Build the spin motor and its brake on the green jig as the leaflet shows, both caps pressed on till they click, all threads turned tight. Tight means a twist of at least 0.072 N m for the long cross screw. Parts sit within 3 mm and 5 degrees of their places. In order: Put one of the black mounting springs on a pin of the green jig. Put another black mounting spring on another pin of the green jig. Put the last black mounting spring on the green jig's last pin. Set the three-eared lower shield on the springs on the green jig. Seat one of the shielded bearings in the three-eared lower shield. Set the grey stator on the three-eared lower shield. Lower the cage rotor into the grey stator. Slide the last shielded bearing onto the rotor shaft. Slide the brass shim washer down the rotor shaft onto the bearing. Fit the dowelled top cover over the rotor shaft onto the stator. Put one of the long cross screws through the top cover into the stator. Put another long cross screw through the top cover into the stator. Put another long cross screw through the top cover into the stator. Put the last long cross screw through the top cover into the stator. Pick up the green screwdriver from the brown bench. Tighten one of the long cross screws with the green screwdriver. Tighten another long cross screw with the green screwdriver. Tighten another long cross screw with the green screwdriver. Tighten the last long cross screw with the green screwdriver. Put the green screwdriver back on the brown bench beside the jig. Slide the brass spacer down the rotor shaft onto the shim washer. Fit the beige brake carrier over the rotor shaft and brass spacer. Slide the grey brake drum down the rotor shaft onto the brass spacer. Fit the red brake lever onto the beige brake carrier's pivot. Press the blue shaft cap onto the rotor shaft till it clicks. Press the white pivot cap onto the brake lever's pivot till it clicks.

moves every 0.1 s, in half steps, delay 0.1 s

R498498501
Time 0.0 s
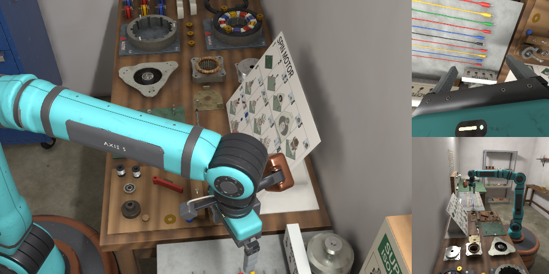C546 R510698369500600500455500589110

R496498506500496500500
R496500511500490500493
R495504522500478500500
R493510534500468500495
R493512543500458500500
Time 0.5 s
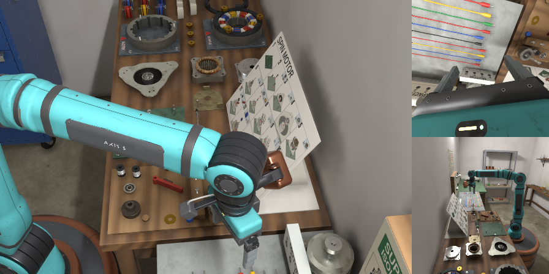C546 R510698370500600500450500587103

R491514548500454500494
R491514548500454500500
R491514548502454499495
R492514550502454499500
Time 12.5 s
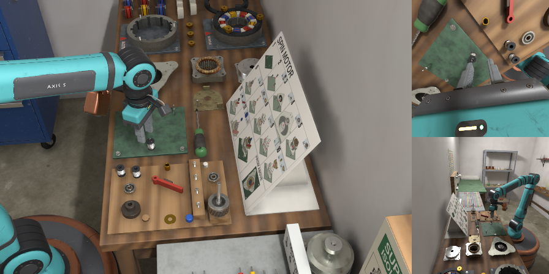C546 R455726470500600501460501408032

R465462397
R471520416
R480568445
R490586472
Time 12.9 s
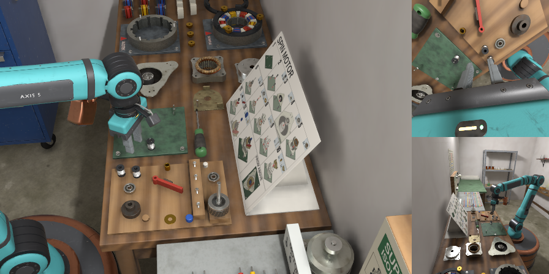C546 R450722454500600501461501408032

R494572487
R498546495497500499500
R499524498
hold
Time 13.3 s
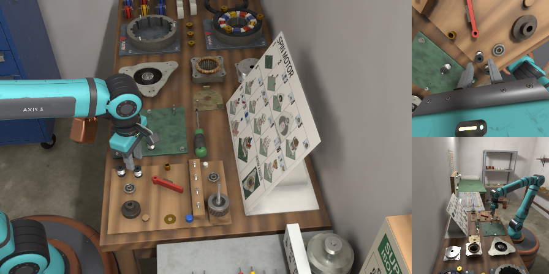C546 R450734452500600500460500408032

hold
hold
R507498501
R515502504
R518518505
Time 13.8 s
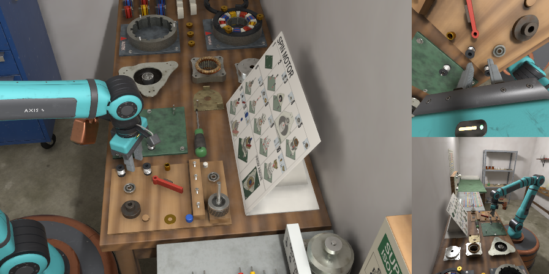C546 R450735452500600500460500408032

R513536505
R508542503
R503536501
R499526498
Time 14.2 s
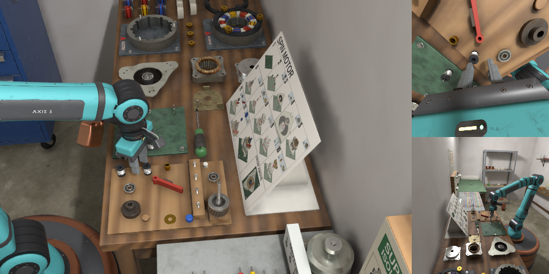C546 R453739453500600500461500408032

R499526498499500503483
R499526498499500503500
hold
hold
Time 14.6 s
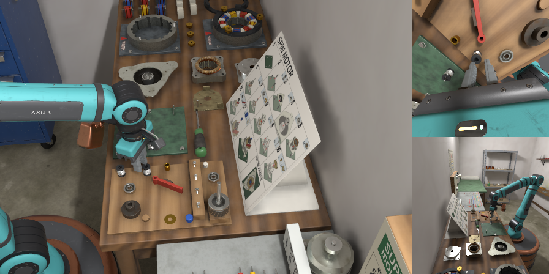C546 R453739454502600502461502408016

hold
hold
R500500500500500500500
hold
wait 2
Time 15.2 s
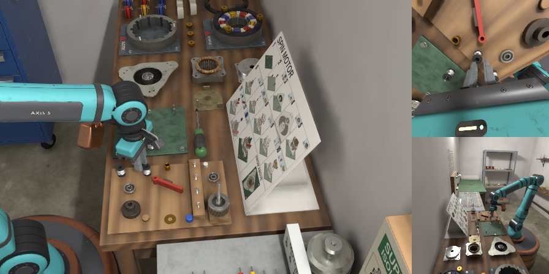C546 R453739454502600503461503408015

R499498498500500500500
hold
hold
hold
hold
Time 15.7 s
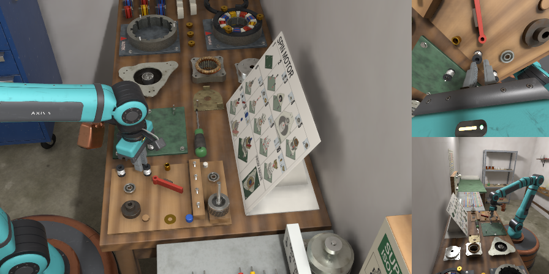C546 R453739454502600503461503408015

R497498499500500500517
hold
hold
hold
R497494497496500502500
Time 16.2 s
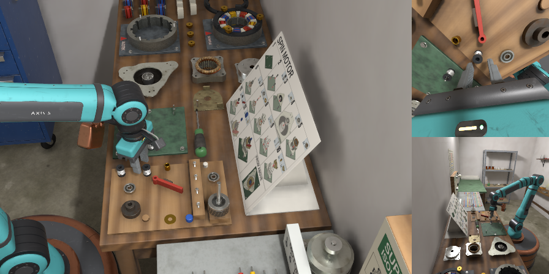C546 R453739454502600503461503408032

R496488495495500504500
R496476495495500504500
R496460495
R497456497
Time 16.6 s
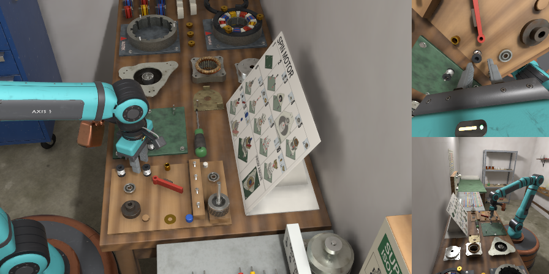C546 R453738453500600500461501408032

hold
R500486500
hold
hold
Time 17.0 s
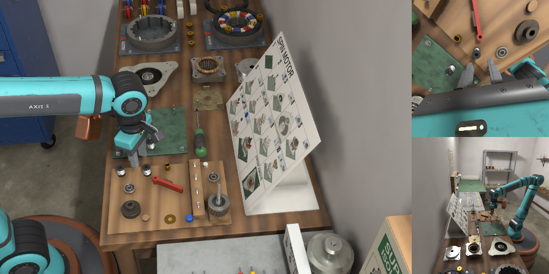C546 R453732453500600500461500408032

R497498499
R497496499
R502486499
R509478500
R518484501
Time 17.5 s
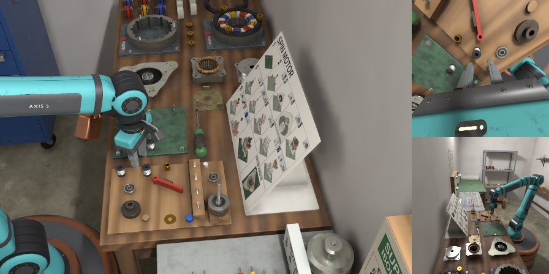C546 R453732453500600500461500408032

R521500502
R515518500
R508526499
R501524497
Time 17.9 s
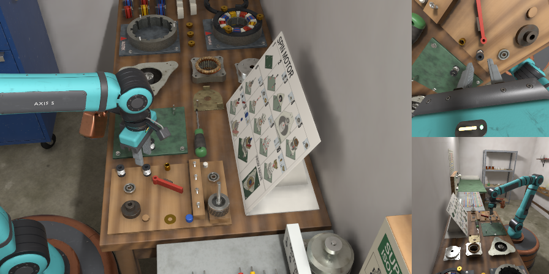C546 R456731453500600500461500408032

R499516498
hold
R498502501
hold
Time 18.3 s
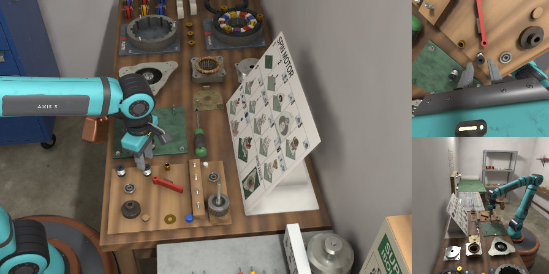C546 R456735453500600500461500408032

hold
hold
R499512498
R499528498
R499540498
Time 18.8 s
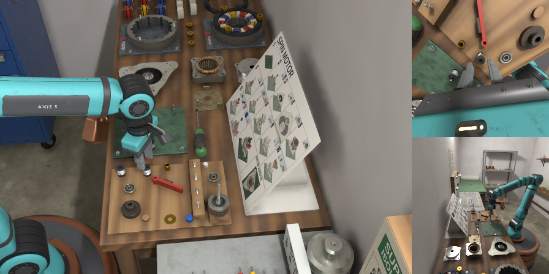C546 R456735453500600500461500408032

R497540499
R497528499
hold
hold
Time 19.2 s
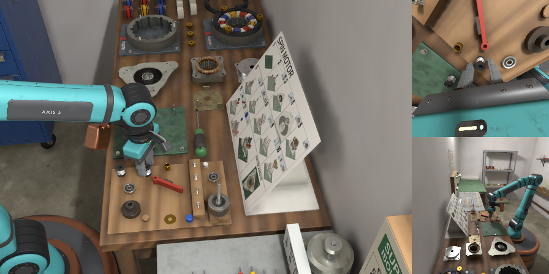C546 R456742453500600500461500408032

hold
R498498501500500500483
hold
hold
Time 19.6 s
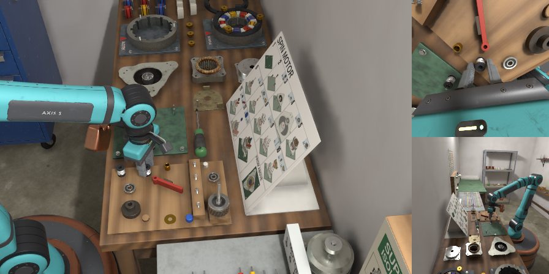C546 R456742453500600500461500408020

R499498498
hold
R499498498500500500494
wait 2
R498482501
R495464504
R490440522
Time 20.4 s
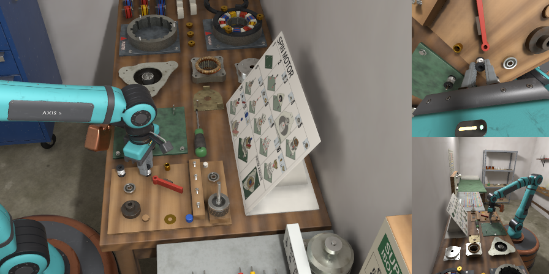C546 R456742453500600500461500408020

R481424546
R472428574
R463440593
R456458607
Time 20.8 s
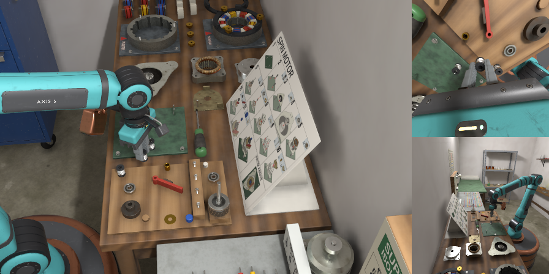C546 R454731459500600500460500408020

R455466614
R454472617
R454472617
R452474618
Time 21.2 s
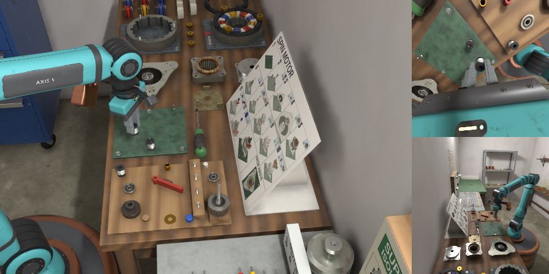C546 R447725478500600499460499408020

R453476615
R457502605
R465530588
R477548556
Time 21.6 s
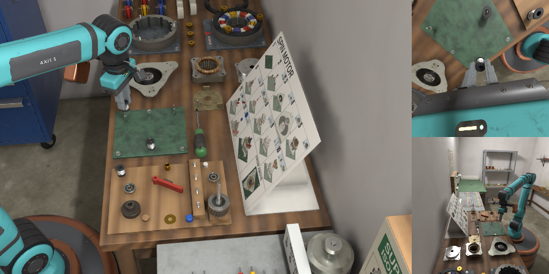C546 R439721497500600499460499408020

R489550529
R495536509
R498520501
R497510499
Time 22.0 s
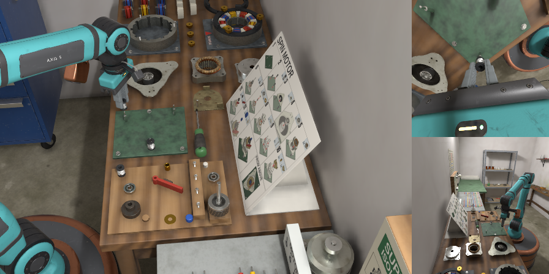C546 R436729505500600500461500408020

hold
hold
R499500498
hold
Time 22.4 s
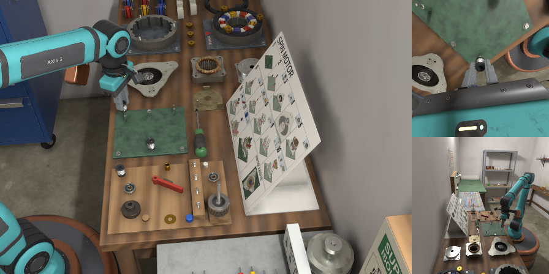C546 R436731505500600500461500408020

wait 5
R499498498
hold
hold
R499500498
R499506498
R500510500
R500512500
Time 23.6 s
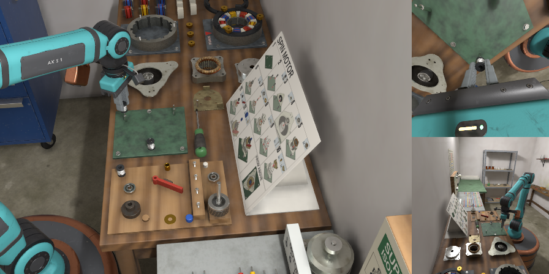C546 R436731504500600500461500408020

R497512499
R497512499
R497512499
R499512498
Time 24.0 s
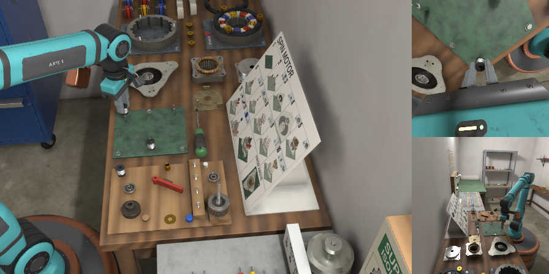C546 R436734505500600500461500408020

R499512498
R499512498
R499512498
hold
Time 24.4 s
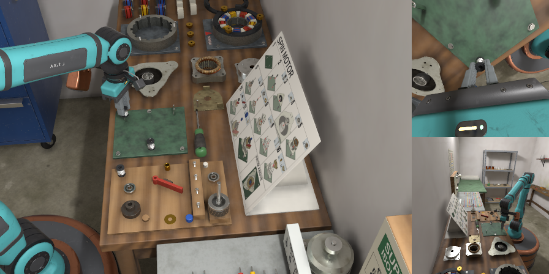C546 R436736505500600500461500408020

hold
hold
R499508498
R499518498
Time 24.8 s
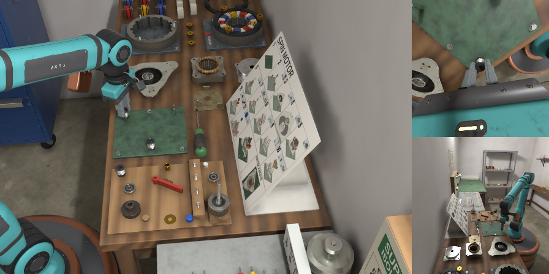C546 R436737505500600500461500408020

R499526498
R499526498500500500512
R497518499
hold
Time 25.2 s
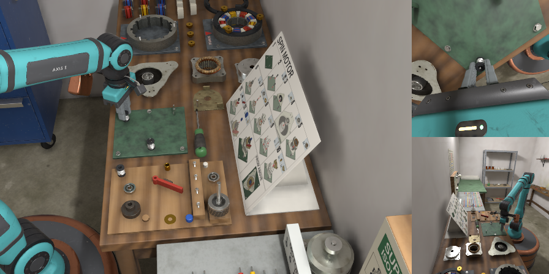C546 R436741505500600500461500408020

hold
hold
hold
R499482498
R500462496
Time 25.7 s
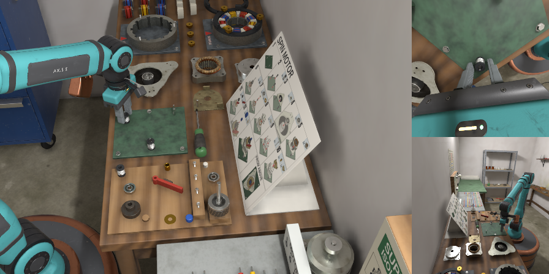C546 R436742505500600500461500408032

R501430482
R500412461
R501414429
R503430403
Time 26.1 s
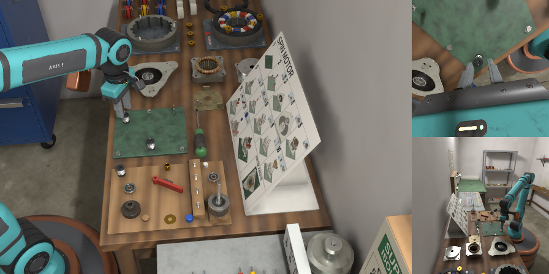C546 R436733502500600500461500408032

R503450383
R503464374
R503470369
R502474368
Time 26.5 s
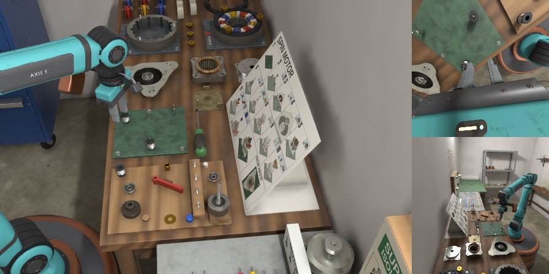C546 R437723484500600501461501408032

R505482369
R503496374
R502534396
R502570425
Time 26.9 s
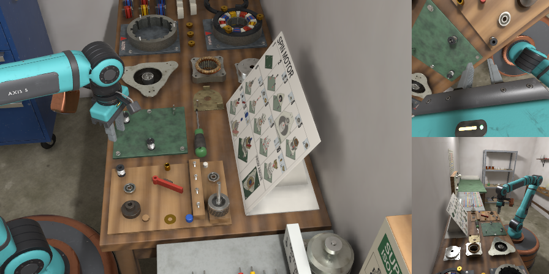C546 R438720463499600501461501408032

R500580456
R502570479
R499544492
R499524498
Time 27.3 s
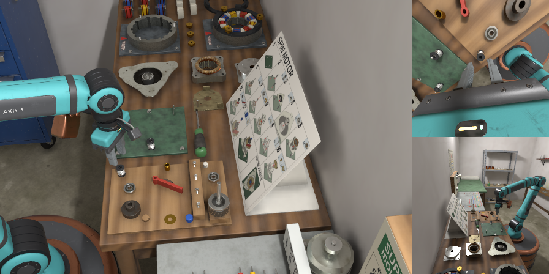C546 R439731453500600501461500408032

hold
hold
hold
R499500498
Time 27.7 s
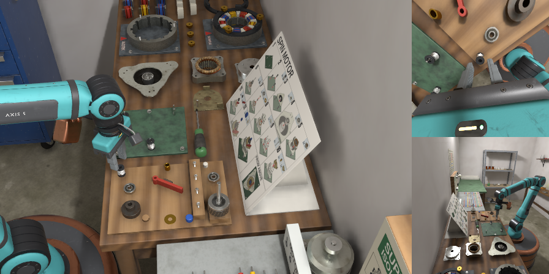C546 R439735453500600500461500408032

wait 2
R498514501
R498528501
R498540501
R500540500
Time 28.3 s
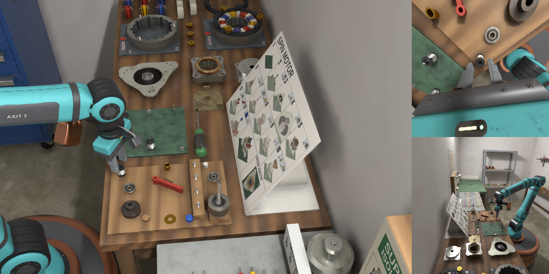C546 R439738453500600500461500408032

R499528498
hold
hold
hold
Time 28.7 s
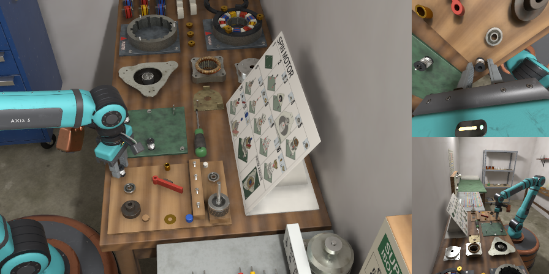C546 R439742453500600500461500408032

R500498500499500498483
hold
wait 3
R497498499500500500494
hold
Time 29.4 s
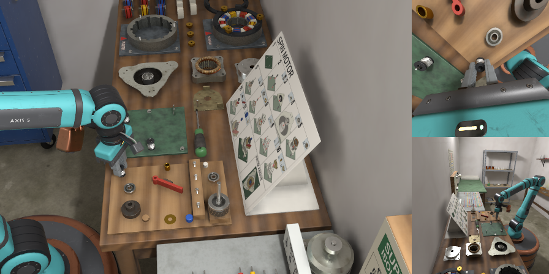C546 R439742453500600500461500408020

hold
R500482500
R502462505
R513436525
R526420548
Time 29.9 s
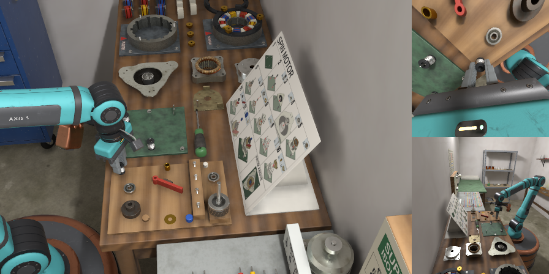C546 R439739453500600500461500408020

R544424574
R557438593
R564456605
R567464610503500501500
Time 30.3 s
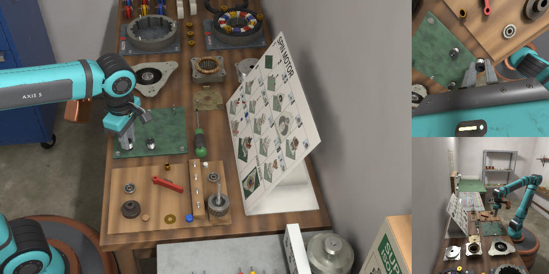C546 R446727466500600499461499408020

R565466611
R565466611
R565466611502500499500
R566468613
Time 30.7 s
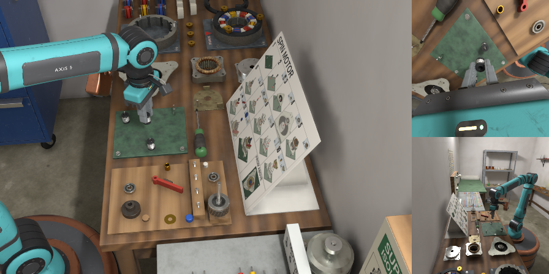C546 R458721485500600499460499408020

R566472613
R564484609
R554520592
R540558570
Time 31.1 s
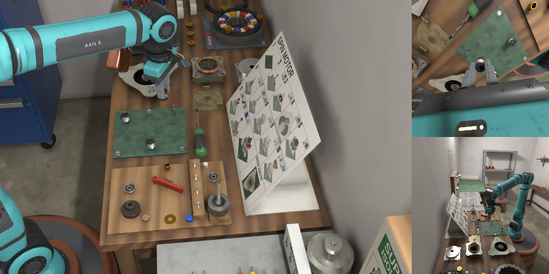C546 R469717504500600499460499408020

R522572540
R510564517
R502542504
R499522498
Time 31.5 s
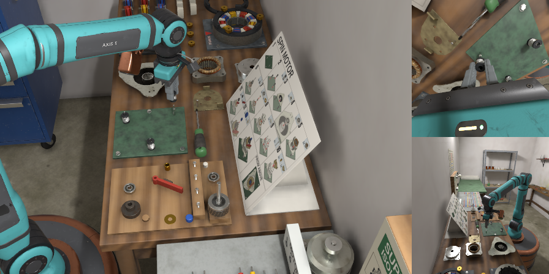C546 R473728511500600500460500408020

R499508498
hold
R499502498
hold
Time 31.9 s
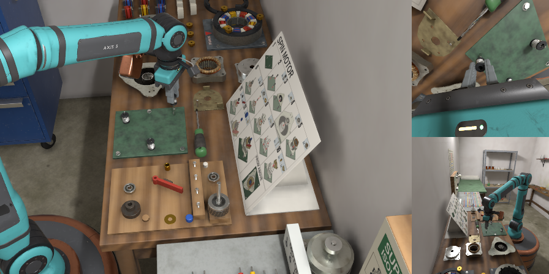C546 R473731511500600500460500408020

hold
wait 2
R497500499
R497504499
R499508498
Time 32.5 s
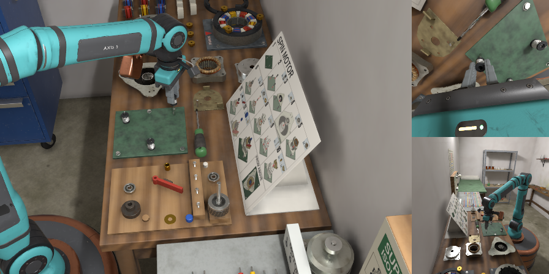C546 R473731511500600500460500408020

R499512498
R499512498
R499512498
R499512498
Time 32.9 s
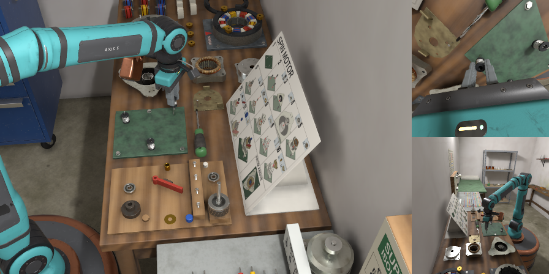C546 R473733511500600500460500408020

R499512498
R497512499
R497512499
R497510499
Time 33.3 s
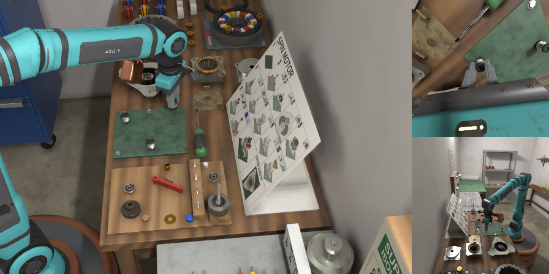C546 R473736511500600500460500408020

R499506498
hold
hold
hold
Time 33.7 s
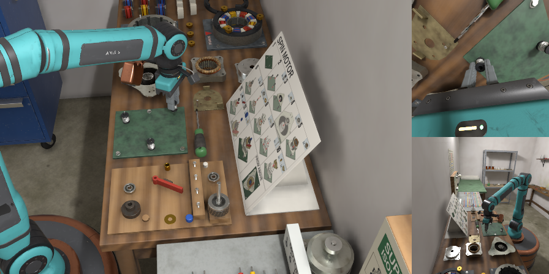C546 R473737511500600500460500408020

R499508498
R499518498
R500526500
R499526498500500500512
R497518499
